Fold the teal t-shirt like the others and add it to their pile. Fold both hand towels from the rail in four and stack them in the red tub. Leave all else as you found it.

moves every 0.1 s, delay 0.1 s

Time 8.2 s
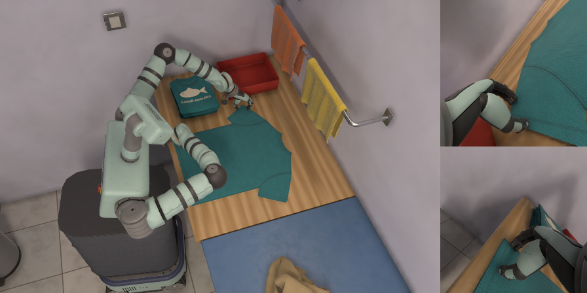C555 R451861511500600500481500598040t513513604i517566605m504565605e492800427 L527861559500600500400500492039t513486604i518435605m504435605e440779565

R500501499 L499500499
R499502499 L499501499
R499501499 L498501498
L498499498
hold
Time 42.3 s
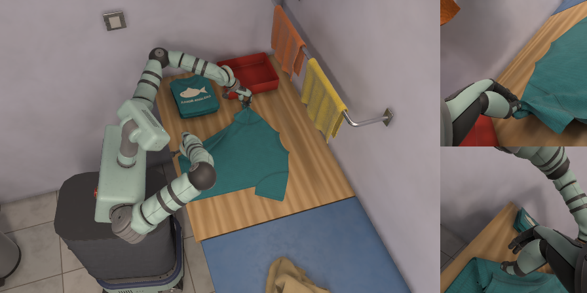C555 R462848495496599512485487598026t512520604i518559605m503559605e482766408 L528848554503600492400502493000t518456601i518449607m504465599e433789570

R505506493496500499500
R503507494496500499500
R501508495496500498500
R500507496495500498500
R500506497496500499500
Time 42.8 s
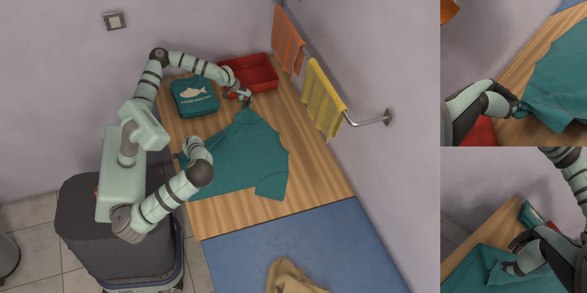C555 R465852492499600504485496599026t512520604i518559605m503559605e481765410 L528848554502600492400502493000t518456601i518449607m504465599e433789570

R499506498498500499500
R499505498
R499505499
R499505499
R498504498
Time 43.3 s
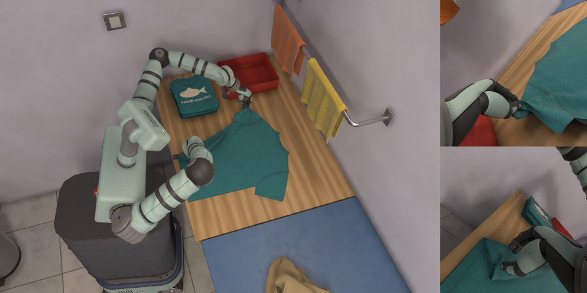C555 R466856491500600500485500599026t512520604i518559605m503559605e481767412 L528848554503600492400502493000t518456601i518449607m504465599e433789570

R498504498
R498504499
R498504499
hold
hold
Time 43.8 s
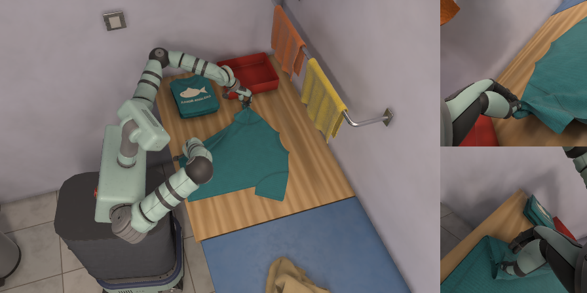C555 R466859492500600500485500599026t512520604i518559605m503559605e480767414 L528848554503600492400502493000t518456601i518449607m504465599e433789570

hold
hold
hold
R498500498
hold
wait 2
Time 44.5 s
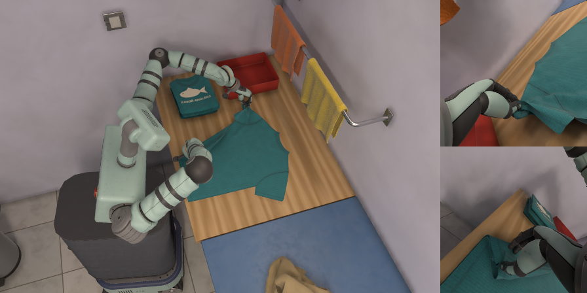C555 R466859491500600500485500599026t512520604i518559605m503559605e480767414 L528848554503600492400502493000t518456601i518449607m504465599e433789570

R498501498
R498503498t500501500i500498500m500498500
R498502498t501508498i499495499m500498499
Rt502517495i499490497m500495498
Rt502522493i499487496m500493498
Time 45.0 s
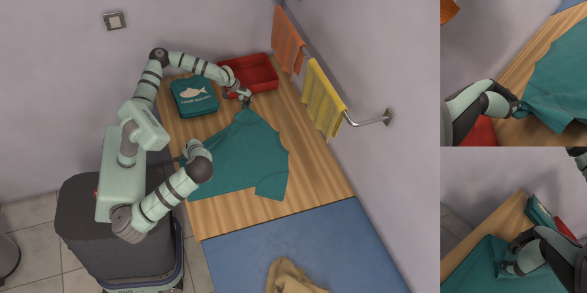C555 R466860491500600500485500599020t513524604i518556605m504557605e480767414 L528848554503600492400502493000t518456601i518449607m504465599e433789570

Rt502519493i500488496m500493498
R498499498t502518492i500488496m500492498
R499499497t502519491i500486495m500493498
Rt502518491
Rt501515493i499487496
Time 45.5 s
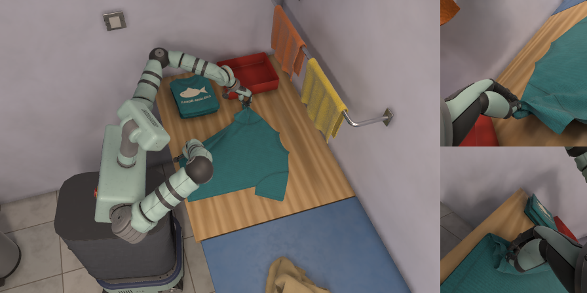C555 R466860491500600500485500599000t514537601i518550604m503550603e480767414 L528848554503600492400502493000t518456601i518449607m504465599e433789570

Rt501512495i498489496m500496499
R498500497t500510496i498490497
Rt501512495i499489496m500495499
Rt501515493i500486495m501494498
R498499498
Rt503525486i499480491m501491496
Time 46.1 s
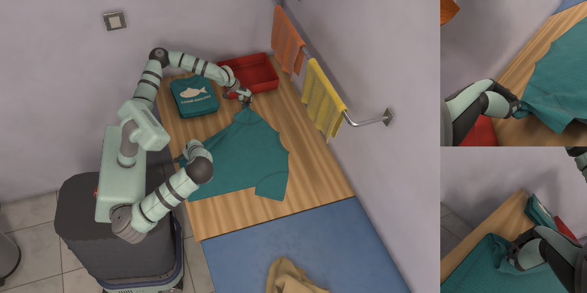C555 R466860490500600500485500599000t514536602i518549604m503548604e481767414 L528848554503600492400502493000t518456601i518449607m504465599e433789570

R499499497t503528483i498478489m500490495
Rt504530481i498477488m500489495
Rt504531479i498475486m500489494
Rt504531479m501490495
R498499498i498474486
hold
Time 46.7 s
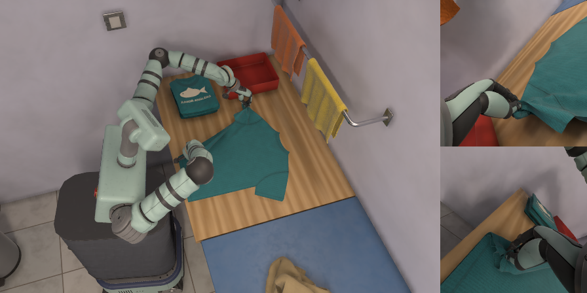C555 R466860490500600500485500599000t514538602i517549605m503545603e481767413 L528848554503600492400502493000t518456601i518449607m504465599e433789570

Rm501490495
Rt505532478
Ri498473485m502490495
hold
hold
Rm500490495
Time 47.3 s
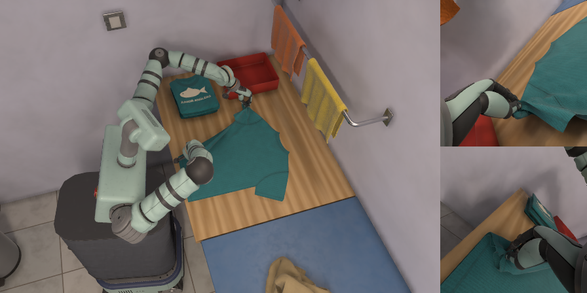C555 R466860490500600500485500599000t515538602i518549605m504544603e481767413 L528848554503600492400502493000t518456601i518449607m504465599e433789570

hold
R497497499
R496493499t503533477m498490494
R495491499
R495491500
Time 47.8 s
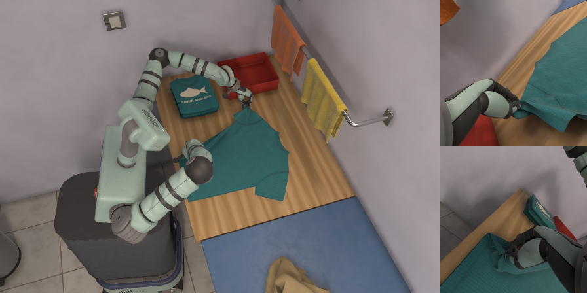C555 R466859490500600500485500599000t516538602i519549605m506544604e480766413 L528848554502600492400502493000t518456601i518449607m504465599e433789570

R495491500
R496491500
R496492500
R496492500
R497494499
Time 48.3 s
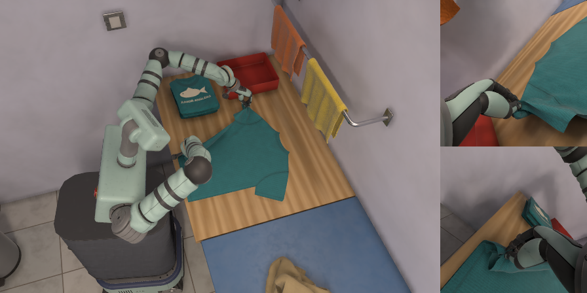C555 R464854491500600500485500599000t516538602i519549605m506544604e479764412 L528848554503600492400502493000t518456601i518449607m504465599e433789570

hold
R498499499
hold
hold
hold
Re514516493
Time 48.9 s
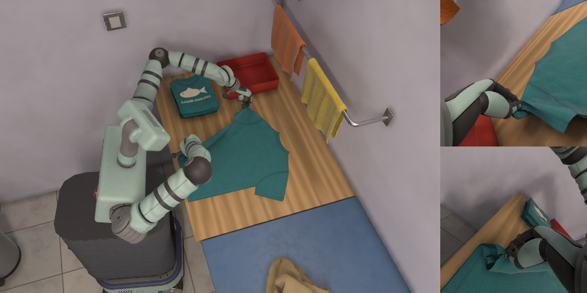C555 R464853491500600500485500599000t516538602i519549605m506544604e480764411 L528848554502600492400502493000t518456601i518449607m504465599e433789570

Re527534485
Re529542484
Re526545484
Re522548486
Re517551491
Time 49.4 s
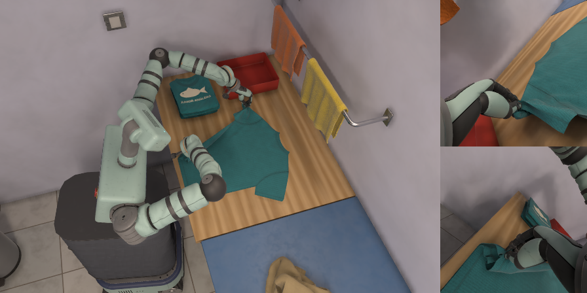C555 R464853491500600500485500599000t516538602i519549605m506544604e491780405 L529848554502600492400502493000t518456601i518449607m504465599e433789570

R497497500e510537495
R496494502e502512502
R494492504e498497505
R492492506e497495507
R492493506
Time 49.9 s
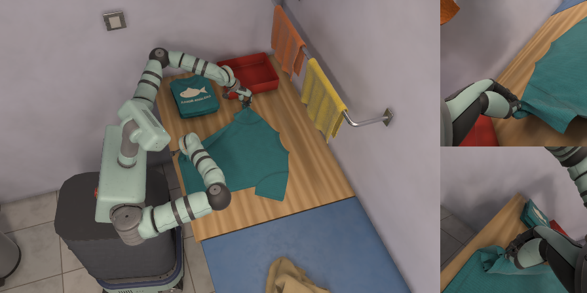C555 R462851493500600500485500599000t516538602i519549605m506544604e495793403 L528848554503600492400502493000t518456601i518449607m504465599e433789570

R493494506
R494494506
R494496506
R493498507
R493498508
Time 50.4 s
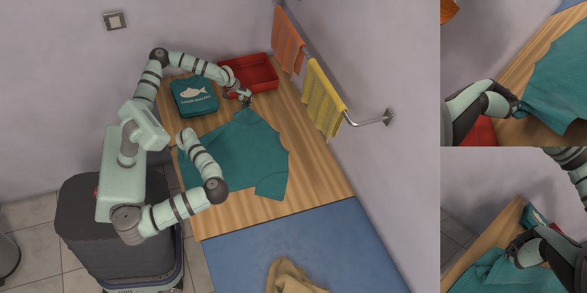C555 R459849497500600500485500599000t516538602i519549605m506544604e493791408 L528848554502600492400502493000t518456601i518449607m504465599e433789570

R493499508
R493500509
R492500509
R493500509
R493501509
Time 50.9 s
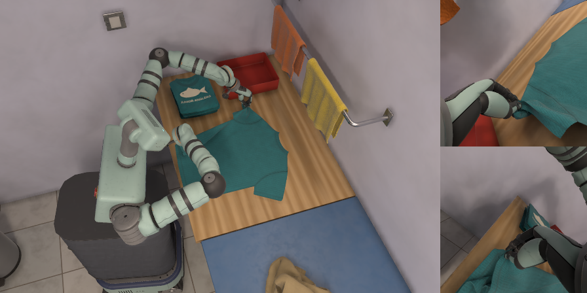C555 R456849503500600500485500599000t516538602i519549605m506544604e491791413 L528848554502600492400502493000t518456601i518449607m504465599e433789570

R493501508
R494501508
R495502507
R495502506
R495503505
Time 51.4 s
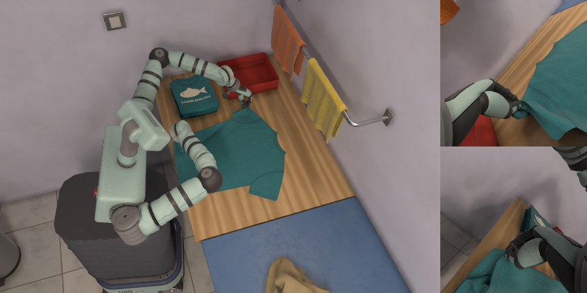C555 R453851508500600500485500599000t516538602i519549605m506544604e488793419 L528848554503600492400502493000t518456601i518449607m504465599e433789570

R495504505
R496504505e498512507
R496505505e499515506
R496506504e499514505
R497504503e499511504
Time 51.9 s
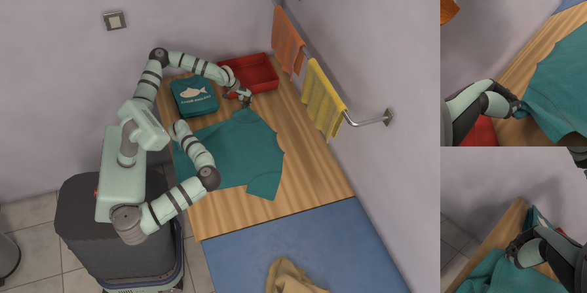C555 R451854511500600500485500599000t516538602i519549605m506544604e487797423 L528848554502600492400502493000t518456601i518449607m504465599e433789570

hold
hold
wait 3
R500498499
hold
hold
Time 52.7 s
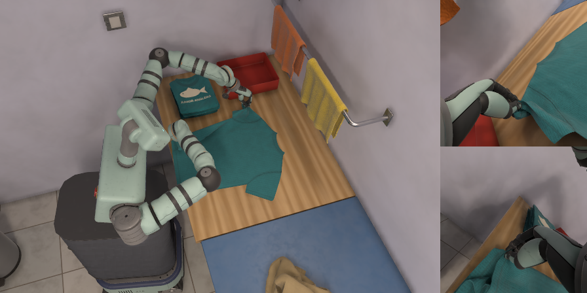C555 R451855512500600500485500599000t516538602i519549605m506544604e487799423 L528848554503600492400502493000t518456601i518449607m504465599e433789570

hold
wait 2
L500496497501500500500
R499499500e498497502 L501493495
Re498496502 L501492494501500500500
R499500500 L501492494502500501500
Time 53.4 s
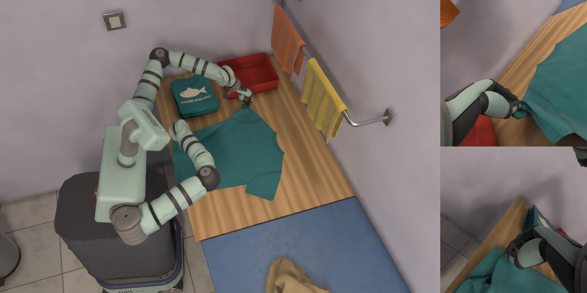C555 R451855512500600500485500599000t516538602i519549605m506544604e486798424 L529847553502600493400502493000t518456601i518449607m504465599e433789570

L501493494502500501500
R499499499e501508500 L501492495
R498499499 L501492495501500500500
R498500500 L501493495502500500500
L501493494502500500500
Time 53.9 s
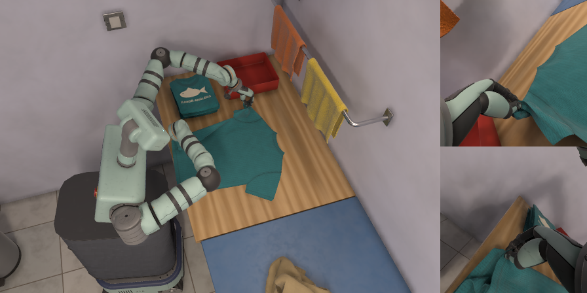C555 R451856512500600500485500599000t516538602i519549605m506544604e486799424 L530844551501600496400501493000t518456601i518449607m504465599e435788569

L501492494502500501500
R499500499 L501492495
R499500500 L501493495501500500500
R498500500 L501493494502500500500
Re501508500 L501492495
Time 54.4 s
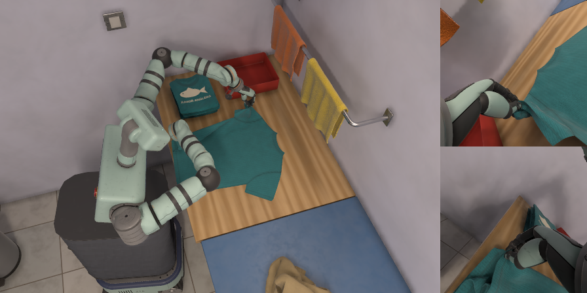C555 R451856513500600500485500599000t516538602i519549605m506544604e486800424 L531841548500600499400500493000t518456601i518449607m504465599e437788569

L500494496
hold
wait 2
Rt503532478i496473485
Rt501524487i497479490m498493496
R499498500t498504498i498493497m498500499e499497501
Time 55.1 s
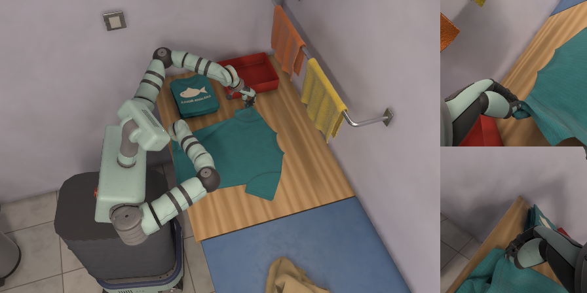C555 R451857513500600500485500599000t516538602i520549605m506544604e486801424 L531839547500600500400500493000t518456601i518449607m504465599e437787568

Rt497491502i498501500m498506501e498496502
Rt497489502i499502500m498507502
Rt496489502m499508502
Rm499506501
Rt499498500m500502500
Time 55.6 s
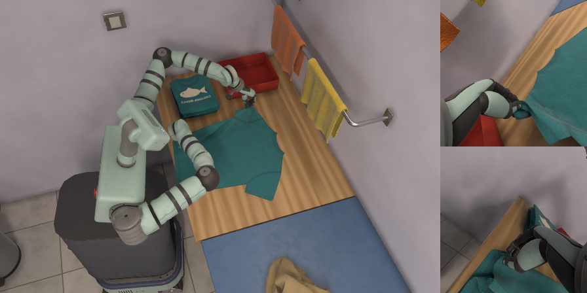C555 R450857513500600500485500599011t513528604i518551605m503551605e486800425 L531839547500600500400500493000t518456601i518449607m504465599e437787568

Rt500498500i500502500m500501500
R499498500t501499500
Rt501497500i500504500m500502500
Rm500503500
R499498500i500503500
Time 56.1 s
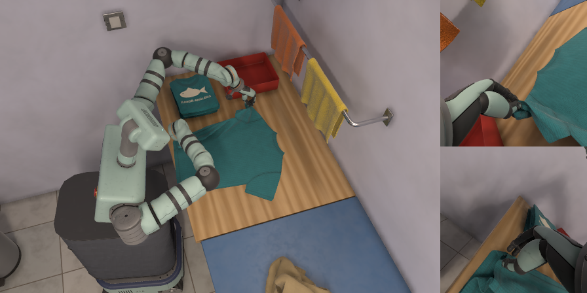C555 R450856514500600500485500599016t513525604i518554605m503554605e486800425 L531839547500600500400500493000t518456601i518449607m504465599e437787568

hold
Rt500497500i500503500m500503500
L499498499
hold
hold
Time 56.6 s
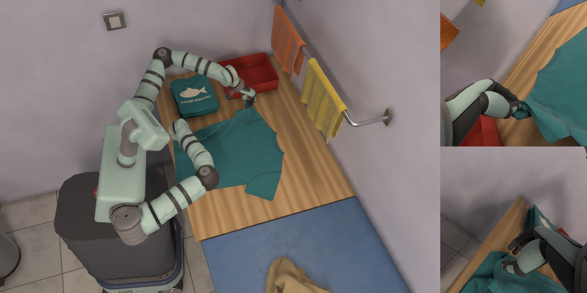C555 R450856514500600500485500599024t513521604i518558605m503558605e486800425 L531839547500600500400500493000t518456601i518449607m504465599e437787568

Rt500497500i500503500m500503500
Rt500497500
R498498500e501508500
hold
Rt500497500i500503500m500503500
Rt500497500
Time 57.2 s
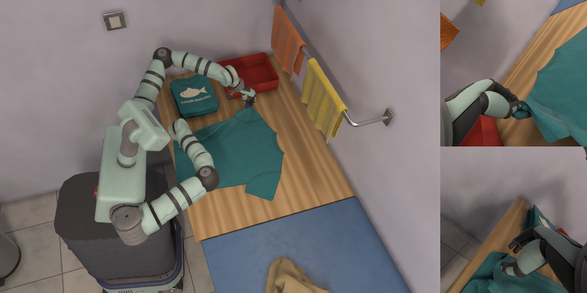C555 R450856514500600500485500599030t513518604i518561605m503561605e486802425 L532839547500600500400500493000t518456601i518449607m504465599e437787568

hold
hold
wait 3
R500500500t500501500i500499500m500499500
R500501500500499500500t500502500i500497500m500497500
R500502500t501507499i500495499m500497499
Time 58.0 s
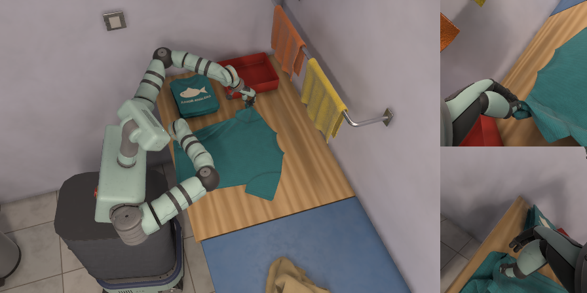C555 R451857514500600500485500599035t512516604i518563605m503563605e486802425 L531839547500600500400500493000t518456601i518449607m504465599e437787568

R500502500500499500500t500502500i500498500m500498500
R500502500500499500500t500506499i500496499m500498499
R500502500500499500500t501514497i500491498m500495499
R500502500500498500500t500500501i500499500m500499500
R500502500t501511497i500493498m500496499e499499501
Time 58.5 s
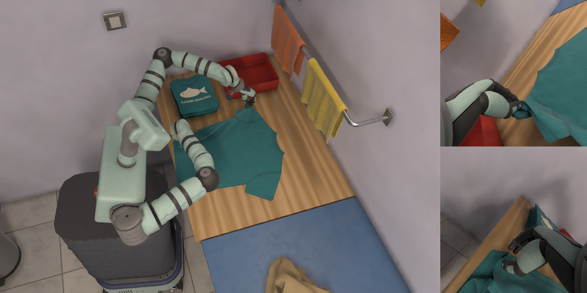C555 R451859515500600500483500599018t513526603i518555604m503558604e485803426 L531839547500600500400500493000t518456601i518449607m504465599e437787568

Rt499493502i500504502m500500501
Ri500503501
hold
hold
Rt500501500i500499500
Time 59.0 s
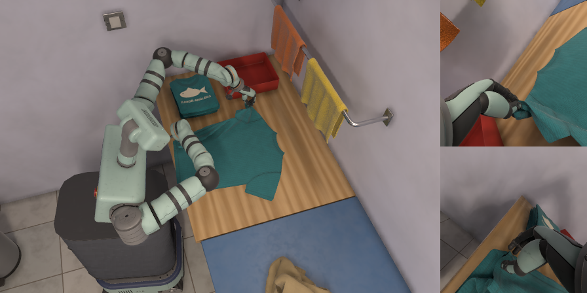C555 R451859515500600500482500598024t512521605i518558605m503558605e485802426 L531839547500600500400500493000t518456601i518449607m504465599e437787568

Rt501506499i500497500m500498500
Rt500503500i500498500
Rt501506498i500497499m500498499
Rt501516495i499489497m500494498
Rt500503500i500498500m500499500
Rt501510497i500493498m500496499
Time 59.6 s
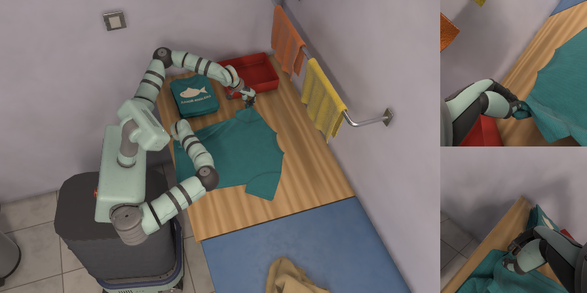C555 R451859515500600500482500598013t513529603i518553604m503555604e485802426 L531839547500600500400500493000t518456601i518449607m504465599e437787568

Rt501513494i500490496m501494498
Rt502516493i499488496
Rt502514494i499490496m500494498
Rt502517492i499487495m500494498
Rt504524486i499481491m500492497
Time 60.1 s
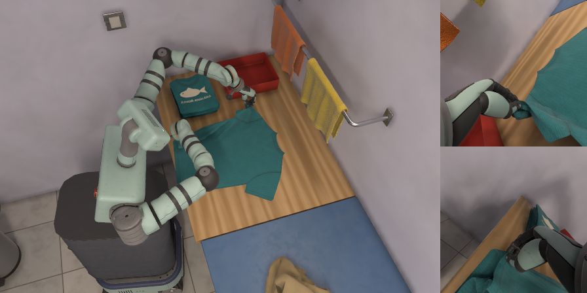C555 R451859515500600500482500598000t513537601i517548604m504549603e485802426 L531839547500600500400500493000t518456601i518449607m504465599e437787568

Rt505527483i499479489m501491496
Rt505528482i499477488m501490496
Rt505527482
Rt505527482i497476487m500489495
Rt505528481i498475486m500488494
hold
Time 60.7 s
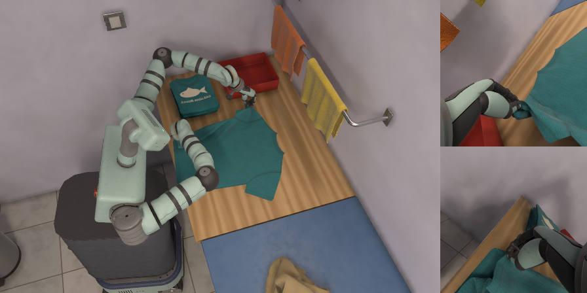C555 R451859515500600500482500598000t513540601i518548604m505548604e485802426 L531839547500600500400500493000t518456601i518449607m504465599e437787568

hold
hold
Rm498487494
R499496499
R499492498
R499489498i498474486
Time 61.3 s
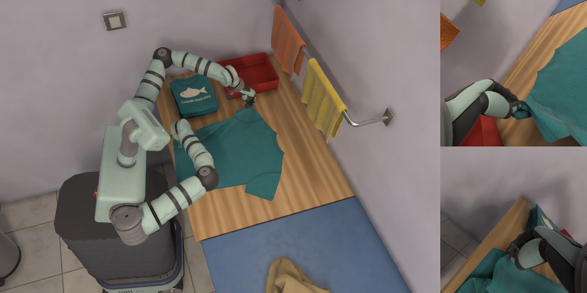C555 R451858515500600500482500598000t512541600i518548605m503547604e485802426 L531839547500600500400500493000t518456601i518449607m504465599e437787568

R499488498t506527481m501487493
R500488497
R500488497t507526482m501485492e502500497
R500488498e502501497
R500489498
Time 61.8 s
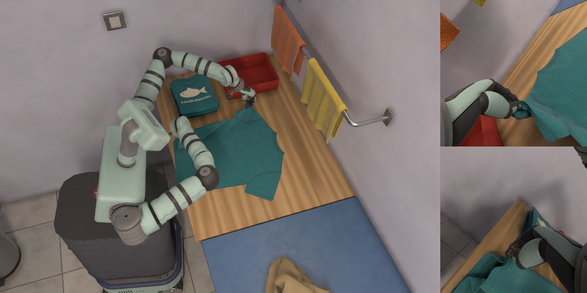C555 R451853514500600500482500598000t511544599i518541603m506551606e486799425 L531839547500600500400500493000t518456601i518449607m504465599e437787568

R499491498
Ri499486491
hold
hold
hold
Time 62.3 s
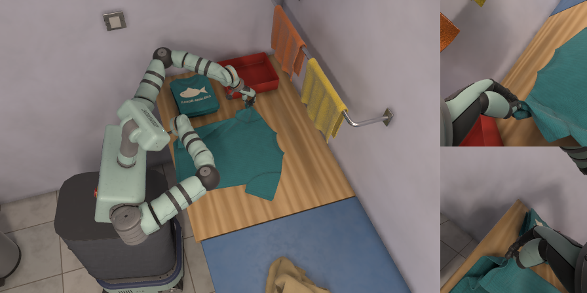C555 R452850514500600500482500598000t509546598i517535600m509552607e486798424 L531839547500600500400500493000t518456601i518449607m504465599e437787568

hold
hold
hold
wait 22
R499494500503498504500t509521485i500495497e503499495
R499491501505497508500t509518487e502486494
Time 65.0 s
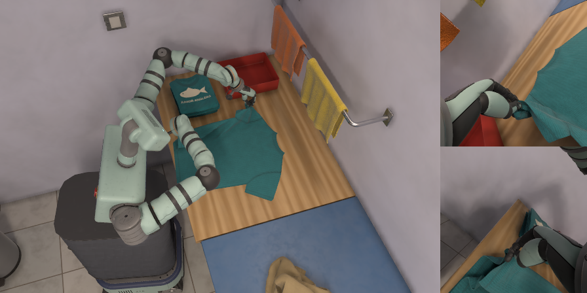C555 R451850514499600500482499598000t509552595i516529596m509551607e486798424 L531839547500600500400500493000t518456601i518449607m504465599e437787568

R500494501504498506500t508515489m495481490e500485496
hold
hold
R499498499i499493495
hold
hold
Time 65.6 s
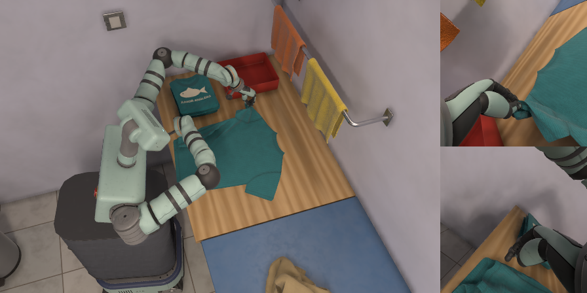C555 R451848515492600505479494598000t508553594i516529597m505551607e486793423 L531839547500600500400500493000t518456601i518449607m504465599e437787568

hold
Ri500495496
Rt507510493i500497499m499482491 L500498498
Rt506504497i501501501m499485492 L502498493 B500502502
Rt505498501i501505503m498487494 L504498487500501500500 B500505506
Rt503492505i502508504m495490496 L507498482500502500500 B500507510
Rt504487508i502512505m499494497 L509499478500503500500 B500510513
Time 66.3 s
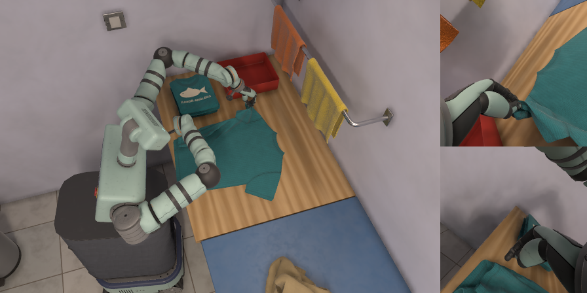C555 R450848517492600505478493597000t508551595i516531598m504550607e486793425 L532839547500600500400500493000t518456601i518449607m504465599e438787569

Rt503484509i503513506m500495498 L511499472500503500500 B500512515
Rt503487507 L512498469500503500500 B500513517
Ri501505502 L513498466500504500500 B500514518
Rt502495502 L514497465500504500500 B500514518
Rt501500500i500499499m500498498 L513497467500504499500e524498487 B500514518
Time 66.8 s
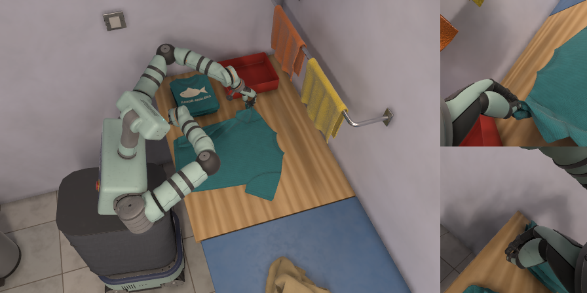C555 R445848528492600504472494596000t510537603i519545604m504546606e486793437 L532839547500600500400500493000t518456601i518449607m504465599e440788574

Rt503517492i498489495m500493496 L512498469500503499500 B500513517
Rt505530481i497480489m501488494 L510498473500503500500 B500511515
Rt506533477i497478487m501487493 L509498477 B500509512
Rt505523485i498486492m500491495 L507498483500502500500 B500507509
Rt503515491i500492496m498493497 L503498489 B500505506
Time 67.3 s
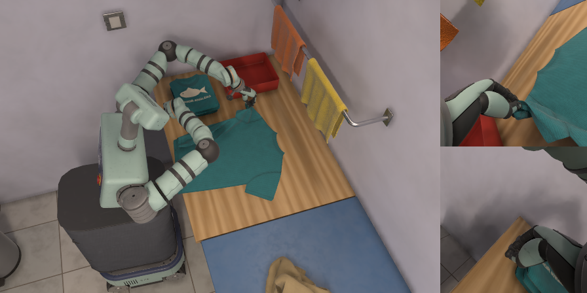C555 R439848537491600504467494594000t511542601i517538602m505545605e486793450 L532839547500600500400500492000t518456601i518449607m504465599e442787578

Rt503508495i502498499m500496498 L500498495
Rt502500499i504502501m500499500
Rt503493502i505507503m500501500
Rt501493502m499501501
R499499499t500494502 L499498499
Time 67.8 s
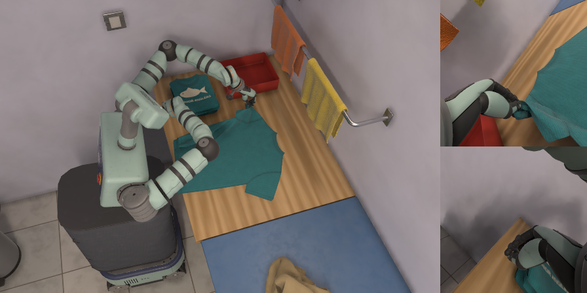C555 R438848538491600504466493594000t510540601i520542603m503546605e485793452 L532839547500600500400500493000t518456601i518449607m504465599e442787579

hold
Rt500497502i500498501m500496500
hold
Rt501499501i499497500
Rt501502501m501498500
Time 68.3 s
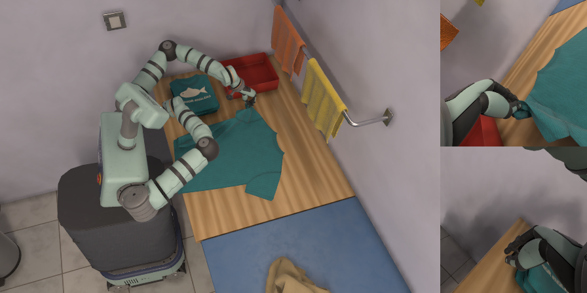C555 R438848538491600504466494594000t510533604i520544606m502544606e485793452 L532839547500600500400500493000t518456601i518449607m504465599e442787579

R501499497t501497501i499504500m501505500
R507499489499502499500t501493500i499509500m501509499
R513500481499504497500t501498500i499504500m500504499
R514501478499504497500t501494500i499506500m500506500
R513501480499504497500t501498500i499502500m500502500
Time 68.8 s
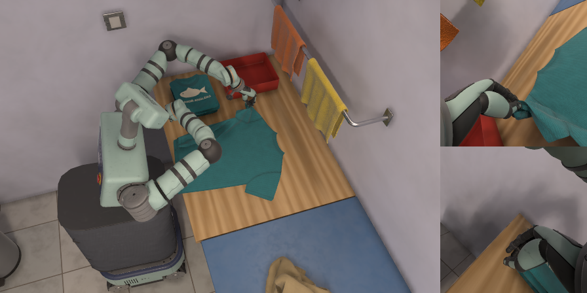C555 R442849533494600503469495595007t512530604i518549605m503549605e488791448 L532839547500600500400500493000t518456601i518449607m504465599e442787579

R512501483498504497500t501492500i499508500m500508500
R510502485498504497500t501498500i500502500m500502500
R507502488498505497500t500494500i500507500m500506500
R506502490499504497500t500498500i500502500m500502500
R504503493499502498500t500493500i500507500m500507500
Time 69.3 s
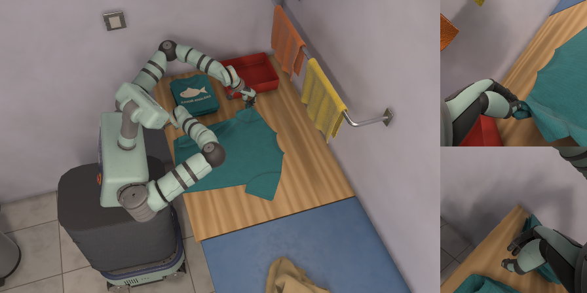C555 R449850525499600501478499597019t513524605i518555605m503555605e491787442 L532839547500600500400500493000t518456601i518449607m504465599e442787579

R503504495t500498500i500501500m500502500
R503504496t500493500i500506500m500506500
R503504496t500498500i500502500m500501500
R502505496t500493500i500507500m500507500
R501506497t500498500i500502500m500502500
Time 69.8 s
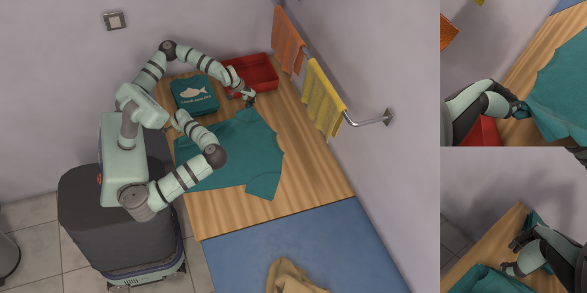C555 R451853523500600500478500598031t512518605i518561606m503561605e492788440 L532839547500600500400500493000t518456601i518449607m504465599e442787579

R500505498t500493500i500506500m500507500
R499505498t500489500i500510500m500510500
R499505498t500489500i500511500m500510500
R499504499m500507500
R499504499
